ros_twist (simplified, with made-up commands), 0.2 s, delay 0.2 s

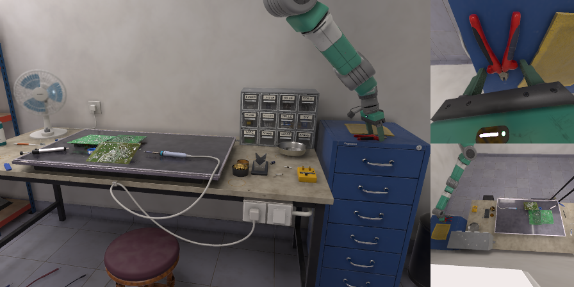R 509 -417 856, 10 -32 -94, 95 30 0, 73. Base. Camera -913 -11 1236, 92 22 -31, 24 -97 0

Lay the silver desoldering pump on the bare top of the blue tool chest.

twist: {linear: {x: -0.012, y: 0.056, z: 0.112}, angular: {x: 0.10, y: 0.03, z: -0.18}}
gripper: {position: 0.073}
cmd_vel: {linear: {x: 0.000, y: 0.000}, angular: {z: 0.00}}
